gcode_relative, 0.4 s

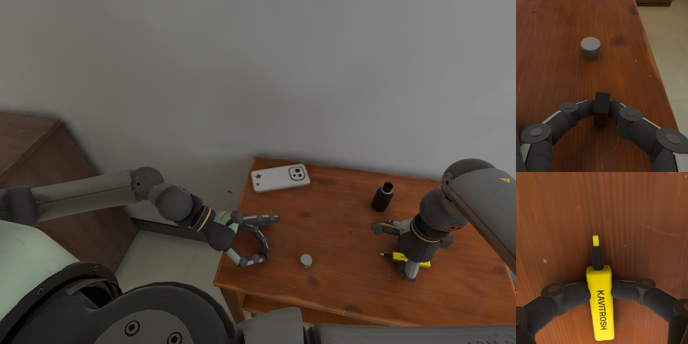R 424 -550 737, 5 0 -100, 100 0 5, 14, tips 0 -18 128, 23 91 138, 0 14 130, -23 92 138. L 360 -223 764, -7 -82 -57, -99 10 -3, 6, tips 0 12 144, 23 -89 140, 0 -11 146, -23 -89 140. Camera 77 -314 1408, 62 18 -76, 22 -97 -5

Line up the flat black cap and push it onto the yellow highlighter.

T1 G91 G1 X0.2 Y0.5 Z10.8 A0.2 B-0.8 C-0.3 S0.0
T1 M100 (index) 0.0 -1.4 0.7
T2 G91 G1 X0.3 Y0.1 Z6.6 A0.0 B0.0 C0.0 S0.0
T2 M100 (index) 0.0 4.7 2.2
T2 M100 (ring) 0.0 4.7 2.2
